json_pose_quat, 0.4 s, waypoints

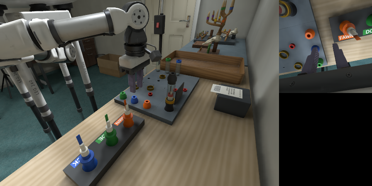R 689 10 148, -4 0 -100, 2 -100 0, 33. Camera 947 -325 387, -50 68 -54, 82 57 -4
{"arm": {"position": [0.689, 0.010, 0.148], "rotation": [0.001, 1.000, 0.009, -0.019], "gripper": 0.033}}

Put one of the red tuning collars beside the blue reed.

{"arm": {"position": [0.667, 0.145, 0.064], "rotation": [-0.001, 1.000, 0.016, -0.002]}}
